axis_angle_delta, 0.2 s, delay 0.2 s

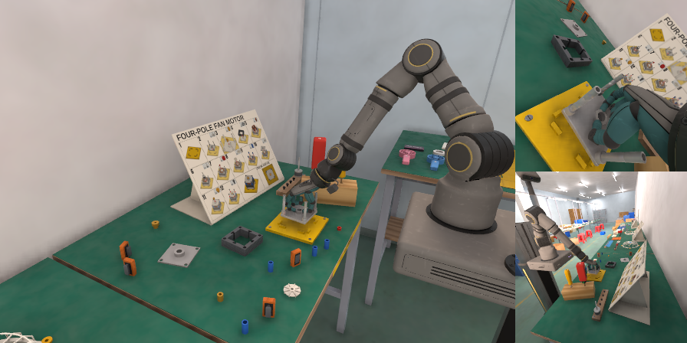R 468 0 47, -1 2 -100, 98 19 0, 9, tips 14 24 91, 16 55 91, 5 38 52. Base. Camera 150 857 577, 44 -81 -40, -88 -48 1

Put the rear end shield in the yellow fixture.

position: 0.2 -0.1 -1.2; rotation: 0.03 0.09 1.00 5.0; gripper: 0.0; thumb: 0.1 1.9 -1.1; index: 0.3 -1.9 -1.3; middle: 0.0 0.0 0.0
